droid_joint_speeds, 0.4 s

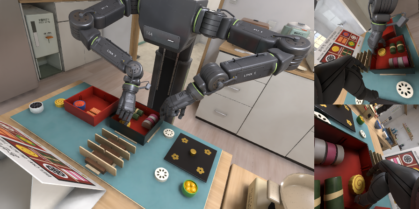R joints 75 12 -110 102 27 -67 67, 461 63 773, 17 -20 -96, 77 63 0, 37, tips 13 5 105, 12 73 105, 5 37 62, -8 34 55, -18 33 50. L joints 95 77 -114 122 86 -38 -9, 430 241 871, -1 0 -100, -62 78 1, 37, tips 12 -5 104, 13 -74 105, 5 -37 62, -8 -34 56, -18 -33 50. Torso joints 677. Base. Camera 927 381 1281, -75 -31 -59, -48 86 17

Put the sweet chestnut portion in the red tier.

[0.39, 0.70, 0.18, 0.46, 0.48, 0.21, -0.31, 0.54, 0.000, 0.000, 0.000, 0.000, 0.000, 0.000, 0.000, 0.000, 0.000, 0.000, 0.000, 0.000, 0.000, 0.000, 0.000, -0.24, -0.27, 0.10, -1.05, 0.84, -0.04, -1.00, 0.54, 0.000, 0.000, 0.000, 0.000, 0.000, 0.000, 0.000, 0.000, 0.000, 0.000, 0.000, 0.000, 0.000, 0.000, 0.000, 0.001, 0.000, 0.000, 0.000]
